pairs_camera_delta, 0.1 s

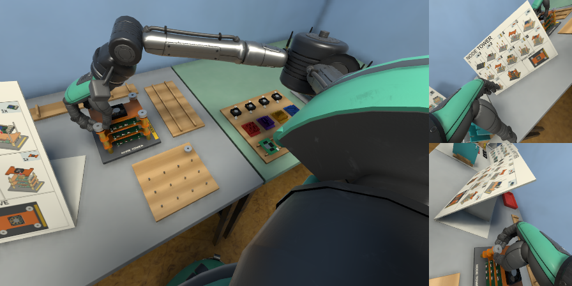R -267 -42 470, -10 62 78, -99 -6 -8, 14, tips 14 33 124, 23 62 125, 6 61 125, -10 40 61, -21 40 55. L -518 229 101, -9 62 78, 29 76 -58, 96, tips 15 12 123, 21 -106 124, 4 -106 125, -13 -107 122, -28 -104 102. Base. Head -46 46. Camera 483, 9 -62 -78

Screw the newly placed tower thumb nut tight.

R: position x=-2 y=+1 z=-1 rotation rx=-2.2 ry=+14.9 rz=+19.0 grip=-13 thumb thumb_x=+2 thumb_y=+7 thumb_z=-2 index index_x=+0 index_y=-3 index_z=-1 middle middle_x=+0 middle_y=-3 middle_z=-1 ring ring_x=+0 ring_y=+1 ring_z=-3 little little_x=+0 little_y=+1 little_z=-2 | L: position x=+0 y=+0 z=+0 | base forward=+0 left=+0 turn_left=+0.0
